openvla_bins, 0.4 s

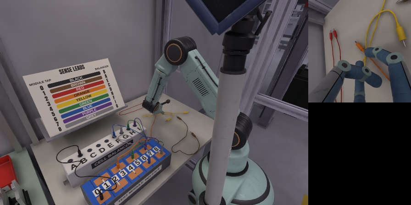R 28 47 1150, 18 14 97, -11 99 -12, 29, tips 0 29 102, 16 10 146, -17 10 147. Base. Camera 742, 3 -84 -54

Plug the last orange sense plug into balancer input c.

117 135 150 129 125 136 51 128 128 128 128 128 128 128 128 128 128 128 128
